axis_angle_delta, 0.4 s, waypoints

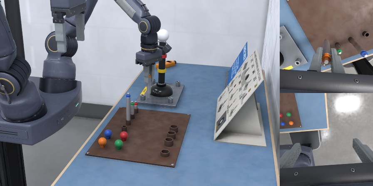R 366 -375 1228, 0 0 -100, 0 -100 0, 110. L 450 175 940, 0 0 -100, -48 -88 0, 16. Base. Camera 774 -1291 1482, -22 90 -37, 97 24 1

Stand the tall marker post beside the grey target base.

right position: 0.0 0.0 0.0
left position: 5.1 14.1 3.4; rotation: 0.99 0.05 0.16 0.3; gripper: 0.7
base: 0.0 0.0 0.0
